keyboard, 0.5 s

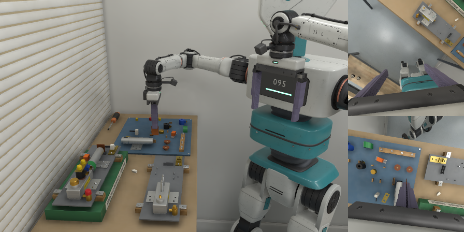R -86 550 1266, 0 100 1, -6 1 -100, 2. L 303 340 891, 0 100 0, -65 0 76, 128. Base. Camera 664, 0 37 93, 100 0 0

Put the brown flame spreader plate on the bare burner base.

R> d47 f4 s129 q1 x1
